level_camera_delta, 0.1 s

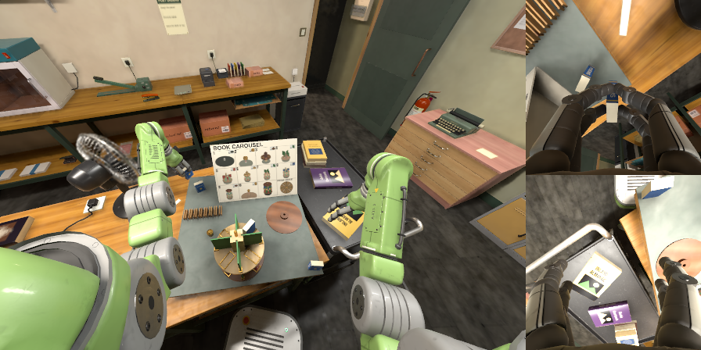R 319 574 306, 0 100 0, -98 0 17, 126, tips 18 -74 147, 18 74 147, -18 74 147, -18 -74 147. L -387 623 579, 9 98 17, -87 0 49, 0, tips 19 7 146, 18 -6 146, -18 -16 147, -18 13 147. Base. Head 10 48. Camera 789, 0 75 67, 100 0 0

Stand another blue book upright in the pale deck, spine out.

R500500500500500500500 L504467491499500500500t500498499i500504498m500506498r500494498 B500500500
